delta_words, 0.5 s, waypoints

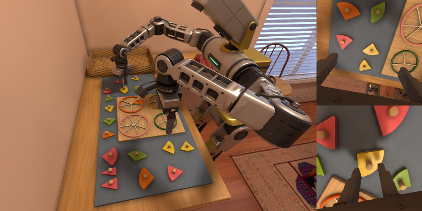R -184 595 866, 0 100 0, 52 0 85, 31. L 40 420 420, 0 100 0, -22 0 98, 110. Base. Camera 1497, 3 66 75, 100 -4 0

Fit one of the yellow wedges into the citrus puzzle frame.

R left 1 down 25 away 1 ccw 1 L right 0 B500500500
